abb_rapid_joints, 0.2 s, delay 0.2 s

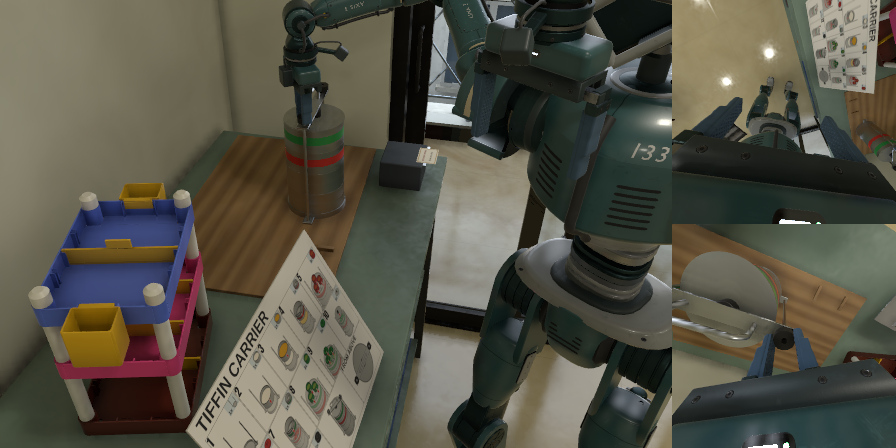R joints 56 132 -75 99 -69 77 -12, 124 -647 297, -1 0 -100, 36 93 0, 27. L joints 153 10 -111 77 -30 100 -120, 352 16 586, 0 0 -100, 0 -100 0, 110. Torso joints 501. Base. Camera 889 318 916, -53 -60 -60, -74 67 -1
T_ROB_R: MoveAbsJ [55.8,132.4,-74.9,98.6,-69.3,76.7,-12.4], vmax, fine, tool0;
T_ROB_R: g_MoveTo 27.5;
T_ROB_L: MoveAbsJ [152.6,10.2,-111.4,77.5,-29.5,99.7,-119.7], vmax, fine, tool0;
T_ROB_L: g_MoveTo 110.0;
Set_torso [501.3];
Set_base [0.0,0.0,0.0];

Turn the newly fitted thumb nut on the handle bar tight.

T_ROB_R: MoveAbsJ [47.6,134.3,-73.7,98.7,-63.6,71.2,41.2], vmax, fine, tool0;
T_ROB_R: g_MoveTo 25.8;
T_ROB_L: MoveAbsJ [152.7,10.2,-111.3,77.2,-29.5,99.9,-119.7], vmax, fine, tool0;
Set_torso [499.9];
Set_base [-0.1,-0.1,0.0];
